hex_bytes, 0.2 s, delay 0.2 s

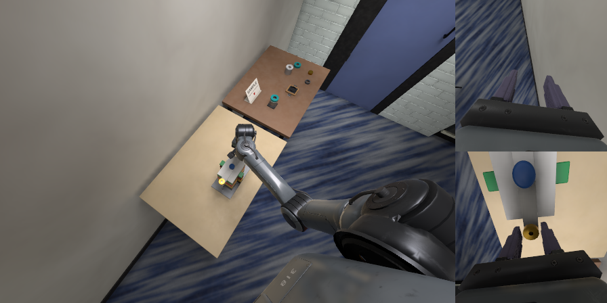R 71 838 374, 1 100 0, -88 1 48, 39. L -674 601 -452, -51 76 -41, -62 0 78, 54. Base. Head -41 65. Camera 1019, 0 91 42, 100 0 0

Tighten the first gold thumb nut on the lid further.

8008008008008008006BC8008008008008008006CE800800800800800
